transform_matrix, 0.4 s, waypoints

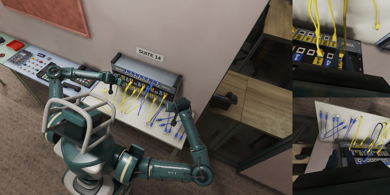R 415 -291 1108, 40 17 -90, -39 92 0, 26. L 543 151 980, 60 0 -80, 0 100 1, 14. Base. Camera -128 -345 1929, 54 23 -81, 44 -90 4
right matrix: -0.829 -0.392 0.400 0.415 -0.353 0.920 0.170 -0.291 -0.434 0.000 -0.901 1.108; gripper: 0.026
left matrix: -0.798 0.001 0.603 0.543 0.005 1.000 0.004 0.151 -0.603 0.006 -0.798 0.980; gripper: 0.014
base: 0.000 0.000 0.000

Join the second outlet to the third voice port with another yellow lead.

right matrix: -0.829 -0.391 0.400 0.415 -0.352 0.920 0.170 -0.291 -0.434 0.000 -0.901 1.108
left matrix: -0.798 0.001 0.603 0.554 0.000 1.000 -0.003 0.152 -0.603 -0.002 -0.798 0.980; gripper: 0.000
